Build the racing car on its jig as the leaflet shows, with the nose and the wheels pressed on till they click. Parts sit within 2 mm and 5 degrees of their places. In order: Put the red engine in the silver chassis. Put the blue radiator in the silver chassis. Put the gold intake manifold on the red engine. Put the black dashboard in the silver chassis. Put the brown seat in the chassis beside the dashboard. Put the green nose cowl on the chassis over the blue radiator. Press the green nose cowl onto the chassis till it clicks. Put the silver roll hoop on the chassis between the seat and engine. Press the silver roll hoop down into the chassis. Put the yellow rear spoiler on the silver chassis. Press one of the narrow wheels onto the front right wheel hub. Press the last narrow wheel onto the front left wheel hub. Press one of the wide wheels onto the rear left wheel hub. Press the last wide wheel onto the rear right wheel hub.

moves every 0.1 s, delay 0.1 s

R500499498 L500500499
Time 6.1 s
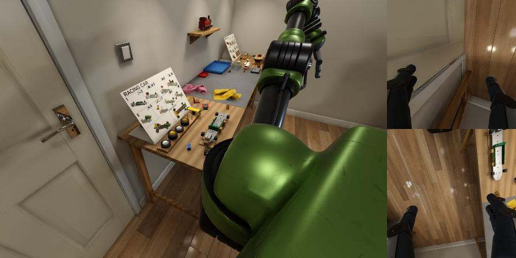C539 R611558415500600500418500558126t500425646i512574647m488574647e559532354 L328717222454588513570545445126t500575645i512426647m488426647e424659198 E444539

R500498498e500500501 L500499499
R500495498e500496500 L500495499
R500490498e500490500 L500490499e500491500
R500485498e500486500 L501485499e500486500
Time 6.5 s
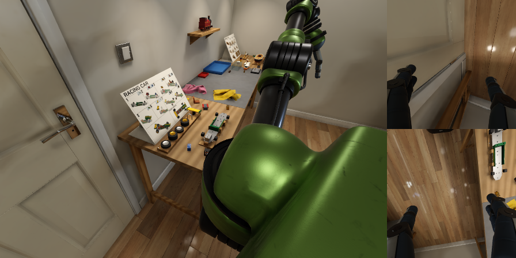C539 R611558415500600499418500558126t500425646i512574647m488574647e559533354 L328717222454588512570545445126t500575645i512426647m488426647e424659198 E444539

R500480498e500481500 L501481499e500481500
R500475498e500480501 L500476499e500477500
R500470498e501480502 L500471500e499475500
R500467498e501479502 L500467500e499473500
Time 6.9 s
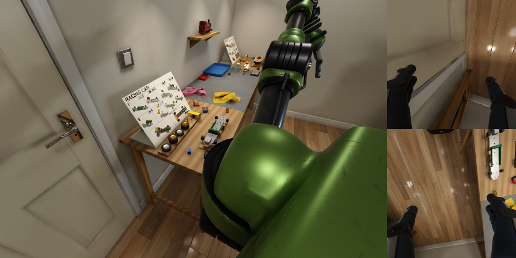C539 R611557415500600500418500558126t500425646i512574647m488574647e559533354 L328716222454588512571545445126t500575645i512426647m488426647e424660198 E444539

R500468498e500476501 L500468500e500473500
R501471498e500474500 L500472499e500473500
R501471498e500473500 L500473499e500473500
R501472498e500473500 L500473499e500473500
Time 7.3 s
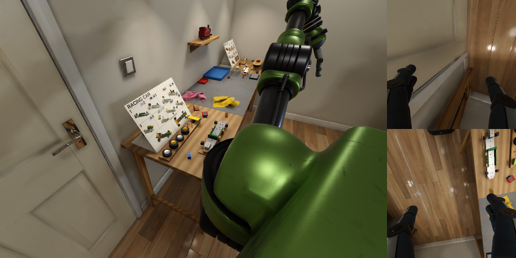C539 R611556415500600500418500558126t500425646i512574647m488574647e559535354 L328715222454588512570545445126t500575645i512426647m488426647e424660198 E444539

R500472499e500473500 L500473499e500473500
R500472499e499473500 L500473499e500473500
R500470499e499473500 L500471499e500473500
R500470498e500473500 L500471499e500473500
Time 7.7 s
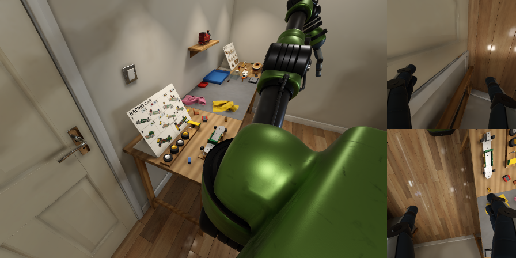C539 R611556415500600500418500558126t500425646i512574647m488574647e559535354 L328715222454588512570545445126t500575645i512426647m488426647e424660198 E444539

R500470498e500473500 L500471499e500473500
R501471498e500473500 L501472499e500473500
R501472498e500473500 L500473499e500473500
R501472498e500473500 L500473499e500473500
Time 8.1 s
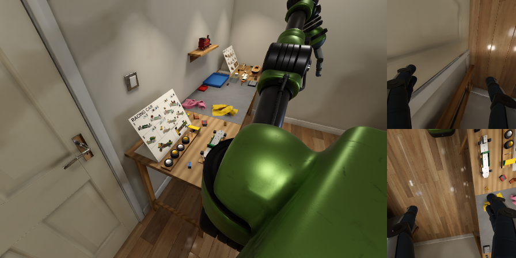C539 R611556415500600500418500558126t500425646i512574647m488574647e559535354 L328715222454588512570545445126t500575645i512426647m488426647e424660198 E444539

R500473499e500474500 L500474499e500473500
R500472499e500473500 L500473499e500473500
R500471499e499473500 L500472499e500473500
R500471498e500473500 L500472499e500473500
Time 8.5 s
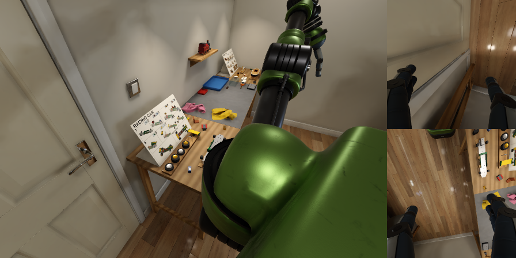C539 R611556415500600500418500558126t500425646i512574647m488574647e559535354 L328715222454588512570545445126t500575645i512426647m488426647e424660198 E444539

R501471498e500473500 L500472499e500473500
R501472498e500473500 L501473499e500473500
R501472498e500473500 L501472499e500473500
R500473498e500473500 L500473499e500473500
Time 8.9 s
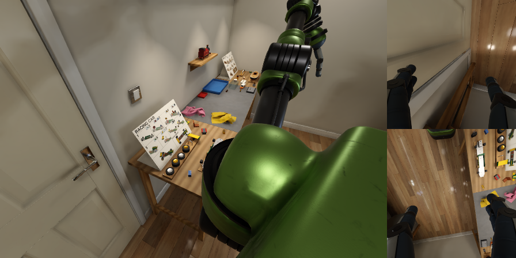C539 R611556415500600500418500558126t500425646i512574647m488574647e559535354 L328715222454588512571545445126t500575645i512426647m488426647e424660198 E444539

R500475498e499472500 L500476499e499473500
R500480498e499471498 L500481499e499475500
R500485498e499478498 L500486499e500482500
R500491497e499488499 L500491499e500490500
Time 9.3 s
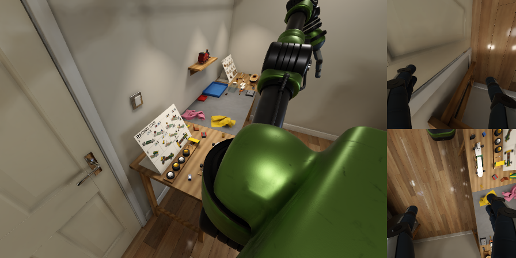C539 R611558415500600500418500558126t500425646i512574647m488574647e559534354 L328717222454588512570545445126t500575645i512426647m488426647e424660198 E444539

Re500497500
hold
hold
hold
R504507510502498495500t500503500i500497500m500497500e500522510 L500492494501508500500t500497500i500504500m500504500
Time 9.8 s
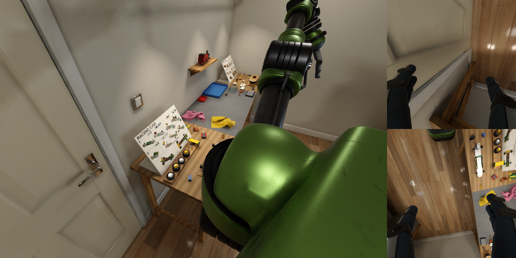C539 R611558415500600499418500558126t500425646i512574647m488574647e559532353 L328717222454588512571545445126t500575645i512426647m488426647e424659198 E444539

R509516523505496490500t500511500i500489500m500489500e497529515 L500484489503518500500t500488500i500512500m500512500
R512527539507493485500t500512500i500488500m500488500e492536517 L503476486503528499500t500488500i500512500m500512500
R513531548509491481500t500511499i500489499m500489499e489538518 L507471487502535499500t500489500i500511500m500511500
R510532554510489478500t500510499i500490499m500490499e485549520 L513469493501540499500t500489500i500511500m500511500
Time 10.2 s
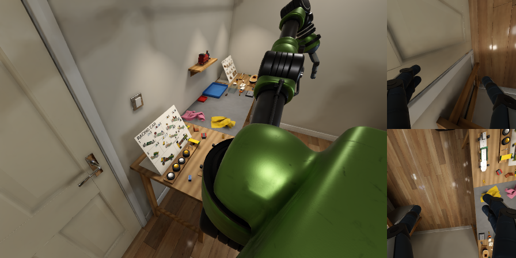C539 R614563423510599504416506554113t500434646i512564647m488564647e558540358 L329712220457588523560546434112t500565646i512436647m488436647e425659196 E444539

R506533557512487476500t500511500i500489500m500489500e483559521 L519470502500543499500t500489500i500511500m500511500
R499532559513485475500t500512500i500488500m500488500 L524472514499544499500t500489500i500511500m500511500
R492531558514484475500t500513500i500487500m500487500 L528474522497543499500t500489500i500511500m500511500
R484527556514483475500t500512500i500488500m500488500 L532476529497543500500t500489500i500511500m500511500
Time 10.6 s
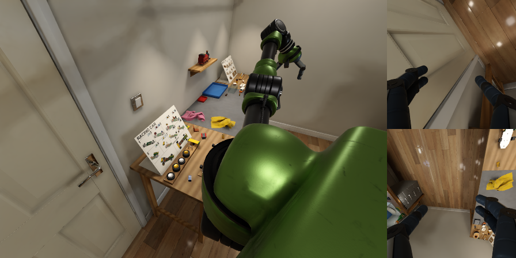C539 R617575443535592520413524543087t500447646i512551647m488551647e553559365 L335702221475588541520546413087t500553646i512449647m488449647e428660194 E444539

R476524553515482475500t500512500i500488500m500488500 L535479534496543500500t500489500i500511500m500511500
R466521549515480475500t500512500i500488500m500488500 L538480537496543500500t500496500i500504500m500504500
R458518543515479476500t500512500i500488500m500488500 L540481539495542500500t500480496i500516498m500516498
R449515537514478477500t500512500i500488500m500488500 L542482540495542500500t500496499i500503499m500503499
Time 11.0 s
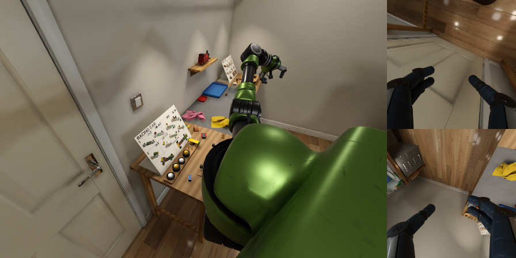C539 R610584464554572544416545530058t500462646i512537647m488537647e544583367 L348693232498590543472541413064t500541646i512460647m488460647e431661195 E444539

R443512531513478478500t500512500i500488500m500488500 L544484539495542500500t500479495i500517497m500517497
R438510524512477479500t500505499i500496499m500496499 L547484538495542500500t500506502i500496501m500496501
R435508518511477480500t500519494i500485496m500485496 L548484537495542501500
R433507512510477482500t500503500i500498500m500498500 L550484535494542502500t500512502
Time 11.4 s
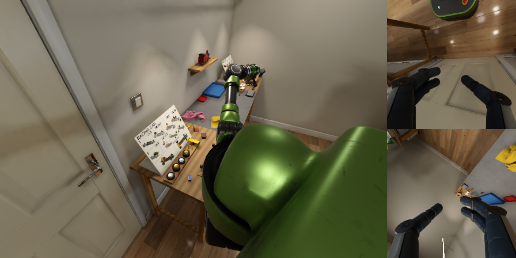C539 R591589478555548568425564516032t500475645i512524646m488524646e534606363 L364688246518593532432535436037t500526643i512472645m488472645e435662199 E444539

R431506507509478483500t500516495i500487497m500487497 L550485532494541502500t500505500
R430506502508478484500t500495503i500502502m500502502 L549485528494540502500
R429506498507479485500t500509497i500492498m500492498 L546486524495537502500
R430507494507479486500t500492503i500505502m500505502 L540488519496532502500
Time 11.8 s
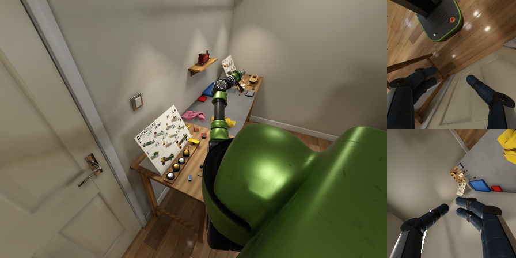C539 R566591482542529586438578504011t500487642i512515645m488515645e525622356 L383682258527596512407529476056t500537645i512464647m488464647e440662202 E444539

R430507490506479486500 L532491513497526502500
R430508487505479487500 L520494507498516501500
R431508484504479487500
R432509482503480487500
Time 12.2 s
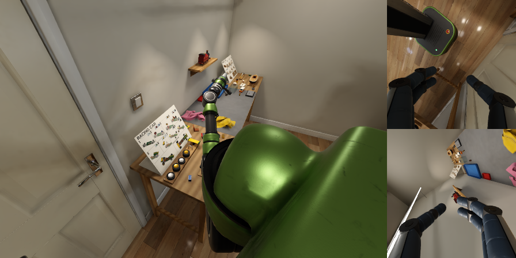C539 R540594481522517596452588496022t500480645i512519646m488519646e519634347 L395679263526597498404526507056t500537645i512464647m488464647e443662203 E444539

R432510479502480487500 L500499499
R433511477502480488500
R434512474501480488500
R435514472501480488500
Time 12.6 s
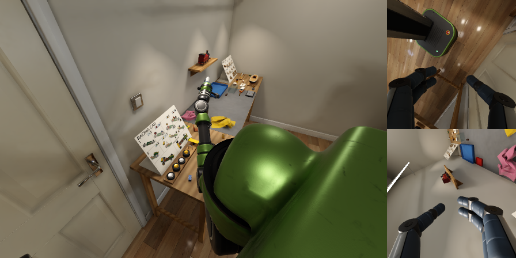C539 R514598475500513599469594488023t500479645i512520646m488520646e515642338 L395679264526597498404526509056t500537645i512464647m488464647e443662203 E444539

R437515469500481488500
R438517467499481488500
R440517465498481488500
R441519463498480488500
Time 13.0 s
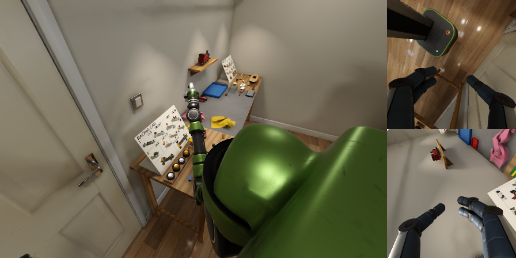C539 R490604465479515597487598483024t500479645i512520646m488520646e511648330 L395679264526597498404526509056t500537645i512464647m488464647e443662203 E444539

R443520461497481488500
R445522459497481488500
R447524458496481487500
R450527457495481487500
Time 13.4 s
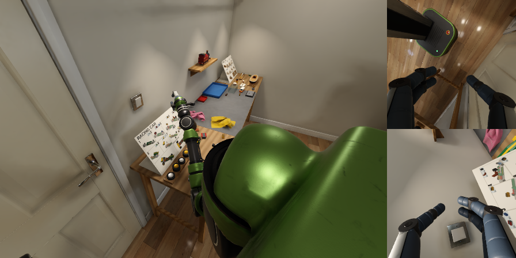C539 R469613452460523589507597478024t500479645i512520646m488520646e509653322 L395679264526597498404526509056t500537645i512464647m488464647e443662203 E444539

R452528455495481486500
R455531453494482486500
R457532452494482486500
R461533450493483485500
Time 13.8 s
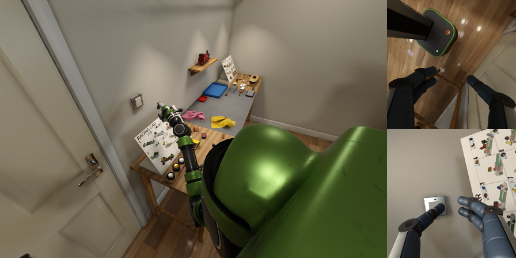C539 R450624437446536576529593476024t500479645i512520646m488520646e508656315 L395679264526597498404526509056t500537645i512464647m488464647e443662203 E444539

R465535449492483484500
R469536448491483484500
R473537447491483483500
R478538446490484482500
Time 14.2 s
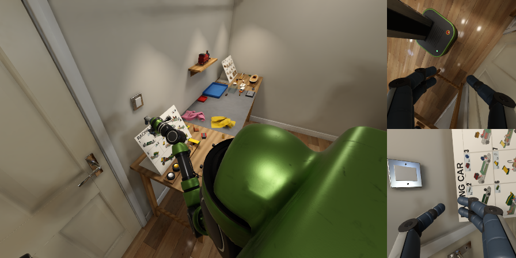C539 R437637419441554560550583476024t500479645i512520646m488520646e507659308 L396679264526597498404526509056t500537645i512464647m488464647e443662203 E444539

R482539444490484481500
R487540444489485480500
R492540443489486480500
R498539443488487479500
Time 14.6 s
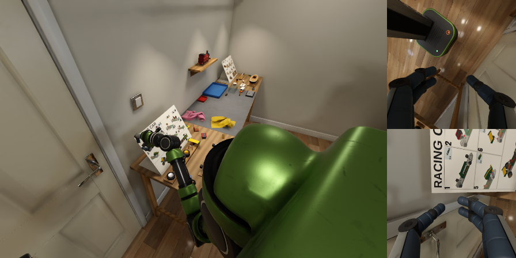C539 R429652399446573541572566479024t500479645i512520646m488520646e507660303 L395679264526597498404526509056t500537645i512464647m488464647e443662203 E444539

R504538443488487477500
R510536443487488476500
R515533444487489475500
R519530446487491475500
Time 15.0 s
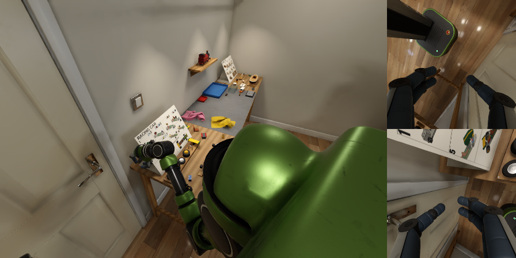C539 R430667378463591521590540483024t500479645i512520646m488520646e507662298 L395679264526597498404526509056t500537645i512464647m488464647e443662204 E444539

R522525450489493476500
R523519457490495479500
R521514466492496482500
R514507479495497489500
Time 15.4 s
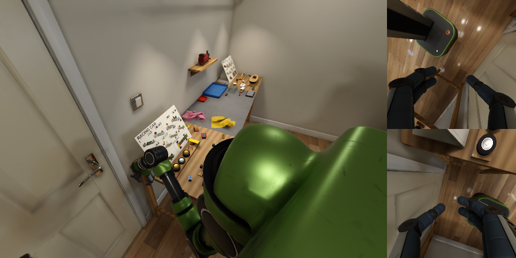C539 R438677360490599505599510489024t500479645i512520646m488520646e507662294 L396679264526597498404526509056t500537645i512464647m488464647e443662204 E444539

hold
hold
hold
hold
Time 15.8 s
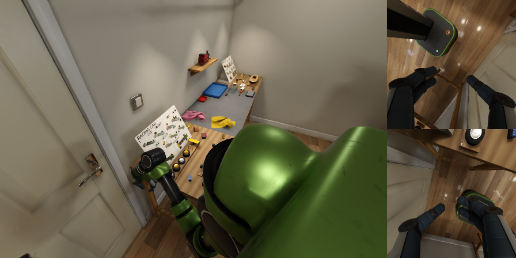C539 R441679355500600500600500491024t500479645i512520646m488520646e507663293 L395679264526597498404526509056t500537645i512464647m488464647e443662204 E444539

hold
hold
L501499498
R501499498
hold
hold
R500499499
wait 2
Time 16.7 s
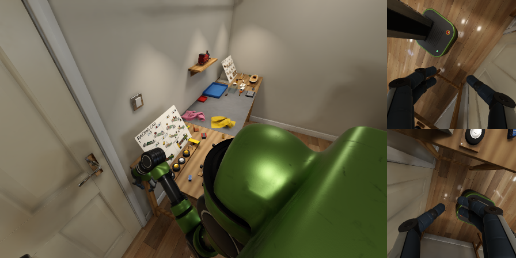C539 R441679354500600500600500491024t500479645i512520646m488520646e507663293 L396678264526597498404526509056t500537645i512464647m488464647e443662203 E444539

B497494502
B493484506
B488472510
B483461514
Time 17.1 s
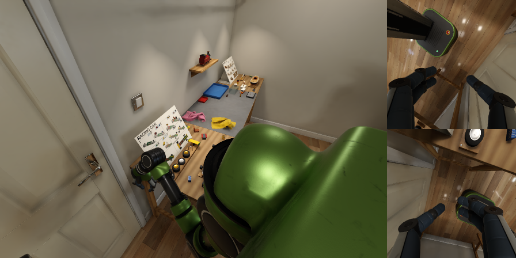C539 R442679355500600501600500491024t500479645i512520646m488520646e508663293 L397679264527596498404527509056t500537645i512464647m488464647e444663204 E444539

B479453516
B477447518
B476444520
B475443521
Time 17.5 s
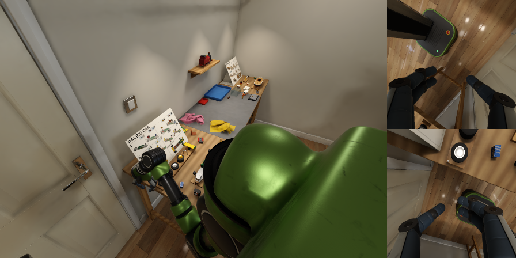C539 R441679355500600500600500491024t500479645i512520646m488520646e504663291 L396678264526597498404526509056t500537645i512464647m488464647e440663202 E444539

B476444520
B478448518
B480454516
B483463514
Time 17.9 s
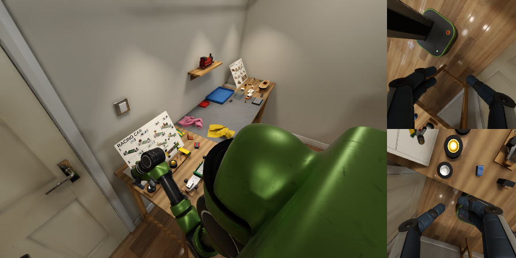C539 R441679354500600500600500491024t500479645i512520646m488520646e504663291 L395678264526597498404526509056t500537645i512464647m488464647e440662202 E444539

L499500498 B488473510
B493484506
B497494502
B500496500
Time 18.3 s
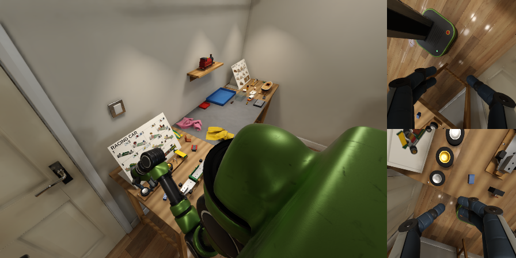C539 R440679354500600500600500491024t500479645i512520646m488520646e505662292 L395678263526597498404526509056t500537645i512464647m488464647e441662203 E444539

B501490500
B501481500
B501474500
B501467500
